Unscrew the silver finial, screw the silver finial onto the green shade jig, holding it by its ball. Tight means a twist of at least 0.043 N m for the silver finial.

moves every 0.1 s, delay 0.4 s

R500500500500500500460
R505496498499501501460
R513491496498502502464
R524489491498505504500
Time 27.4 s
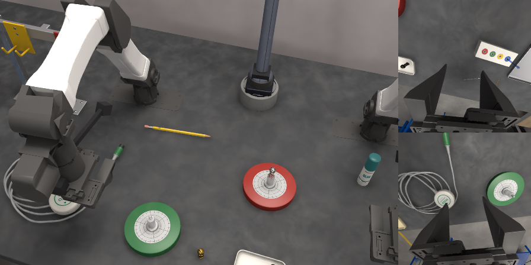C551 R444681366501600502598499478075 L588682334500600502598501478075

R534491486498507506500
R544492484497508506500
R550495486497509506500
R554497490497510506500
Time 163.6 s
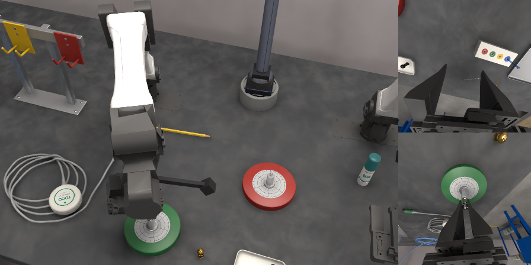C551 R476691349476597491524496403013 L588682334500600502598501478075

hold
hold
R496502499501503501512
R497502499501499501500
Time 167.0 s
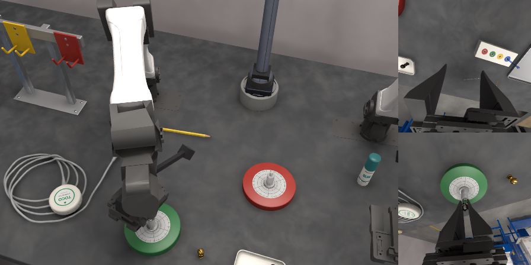C551 R475691349486596475587499451013 L588682334500600502598501478075

R500500500500500500500
hold
hold
hold
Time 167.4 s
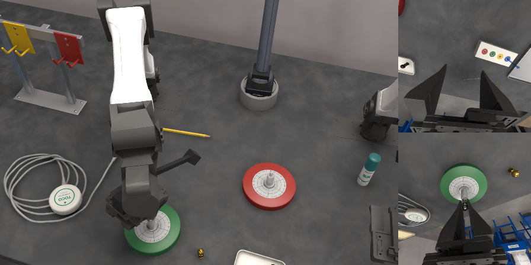C551 R475691349484596476579498439013 L588682334500600502598501478075

hold
R501500500499500500500
R502500499499505499500
R503500498498510497500
R504499497498509497500
R504499498498505498500
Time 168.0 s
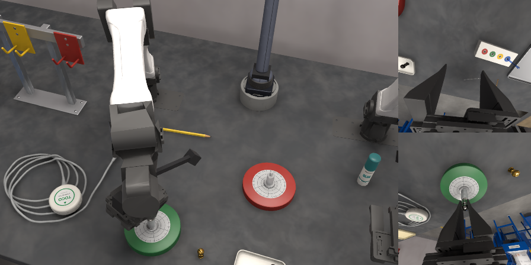C551 R475691349484596476580499440013 L588682334500600502598501478075

hold
hold
R503500498498502498523
hold
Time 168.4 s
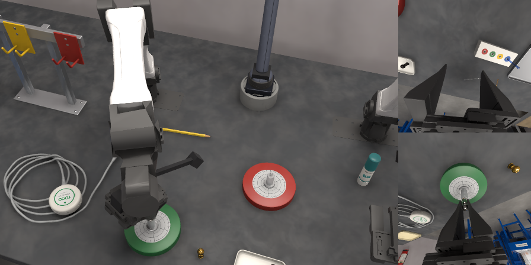C551 R475691349483596477575497434013 L588682334500600502598501478075

hold
hold
R503493499
R502484499498500499500
R500472502
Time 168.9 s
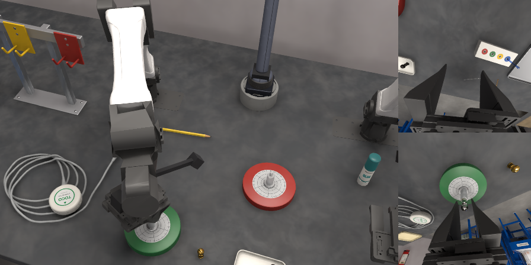C551 R475691348483596477574497433036 L588682334500600502598501478075

R498460507
R497457515498499500500
R495460524499499501500
R494469526500499501500
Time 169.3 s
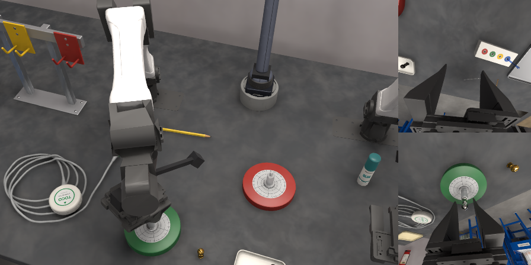C551 R475689349483596477574497433036 L588682334500600502598501478075

R494477522
R495486518500499501500
R496491513
R497494509
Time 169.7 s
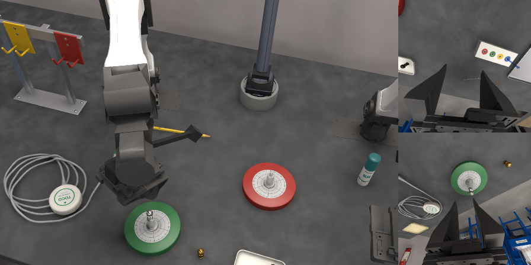C551 R474676355483596477574497433036 L588682334500600502598501478075

hold
hold
hold
hold
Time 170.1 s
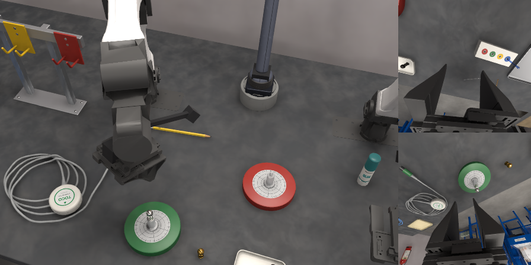C551 R473671361483596476575497434036 L588682334500600502598501478075

hold
hold
hold
hold
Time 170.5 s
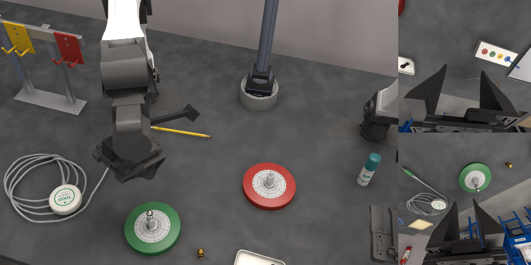C551 R473670361483596476575497434036 L588682334500600502598501478075

hold
hold
hold
hold
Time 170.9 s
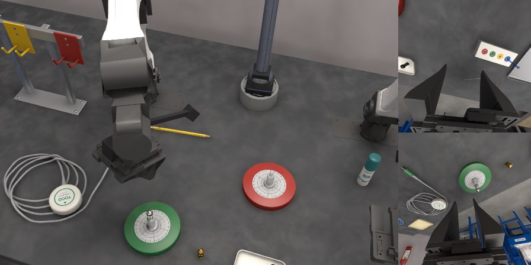C551 R473670361483596476575497434036 L588682334500600502598501478075

done
